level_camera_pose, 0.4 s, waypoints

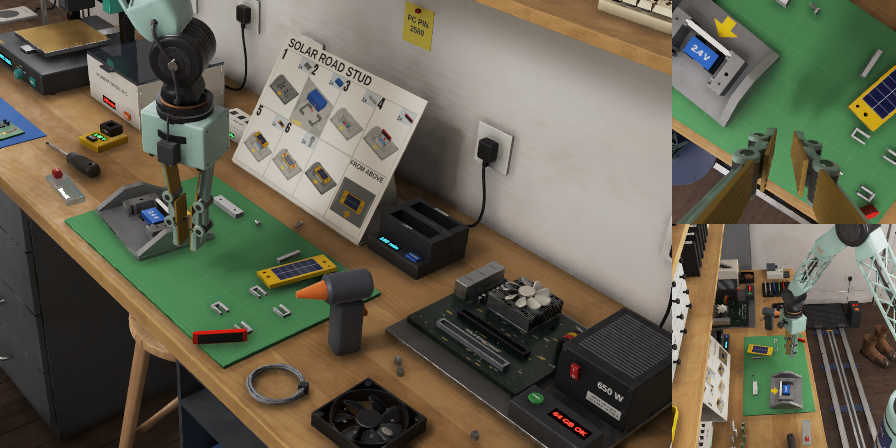R -208 877 1380, -1 100 6, 91 3 -42, 22. Base. Camera 977, 3 52 85, 100 -5 0
R448719595499600506591503458022 B500500500

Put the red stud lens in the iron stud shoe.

R457719572501600502560501420022
